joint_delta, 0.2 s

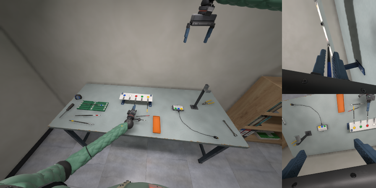R joints 124 47 -107 92 -67 97 -136, 799 -299 741, 0 0 -100, 0 100 0, 110. L joints 14 28 -48 97 -62 -37 154, 791 103 119, 99 -13 -4, 3 48 -88, 16. Torso joints 915. Camera 147 1 881, 74 3 -67, 4 -100 0

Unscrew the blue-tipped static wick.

R500499500499500501500500 L521515468505529470383500
